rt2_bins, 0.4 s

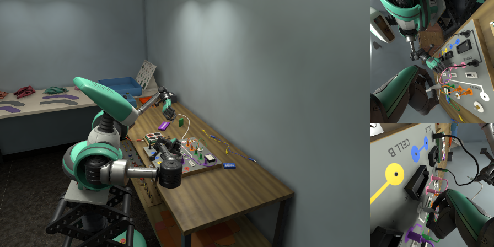R 470 196 860, 76 9 -64, -12 99 0, 0, tips 18 35 106, 19 56 108, 7 45 63, -10 42 56, -22 42 51. L 452 375 1002, 63 -41 -65, 54 84 0, 1, tips 19 -34 107, 20 -56 108, 6 -45 63, -11 -43 55, -22 -42 50. Base. Camera 309 -1164 1667, 12 90 -41, 99 -13 0

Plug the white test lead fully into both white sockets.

0 123 127 126 128 128 128 255 128 128 128 128 128 128 128 128 128 128 128 128 128 128 128 128 128 128 128 128 128 255 128 128 128 128 128 128 128 128 128 128 128 128 128 128 128 128 128 128
